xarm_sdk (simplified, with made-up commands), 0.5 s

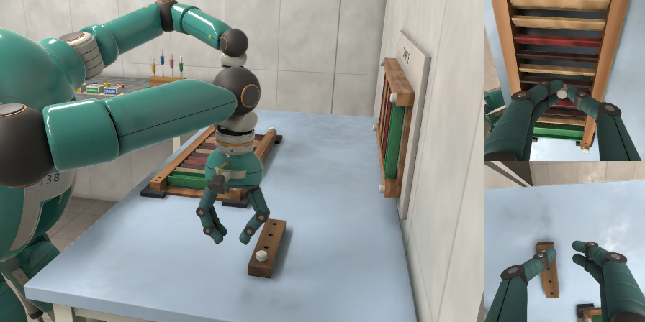R 561 -156 84, -2 0 -100, -100 1 2, 24, tips 0 -21 146, 12 20 146, -12 20 147. L 422 355 94, -5 0 -100, 100 0 -5, 5, tips 0 11 144, 12 -9 146, -12 -12 147. Base. Camera 724 -796 458, -21 91 -35, 97 23 1
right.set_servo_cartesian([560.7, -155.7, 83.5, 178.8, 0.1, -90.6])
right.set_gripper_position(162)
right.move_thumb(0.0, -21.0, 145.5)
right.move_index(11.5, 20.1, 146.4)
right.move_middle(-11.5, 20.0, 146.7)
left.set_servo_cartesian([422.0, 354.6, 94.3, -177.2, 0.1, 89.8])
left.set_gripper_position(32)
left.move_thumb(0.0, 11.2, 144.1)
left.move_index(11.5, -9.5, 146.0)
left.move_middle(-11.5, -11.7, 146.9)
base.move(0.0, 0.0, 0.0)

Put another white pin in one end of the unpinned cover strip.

right.set_servo_cartesian([580.1, -145.4, 81.9, 178.3, 0.2, -90.6])
right.move_thumb(0.0, -21.5, 145.5)
right.move_index(11.5, 20.2, 146.4)
right.move_middle(-11.5, 20.2, 146.7)
left.set_servo_cartesian([367.6, 467.1, 93.8, -176.7, -0.1, 89.8])
left.set_gripper_position(0)
left.move_thumb(0.0, -13.8, 129.9)
left.move_index(11.5, 11.6, 134.9)
left.move_middle(-11.5, 13.9, 133.8)
base.move(0.1, 0.1, 0.0)
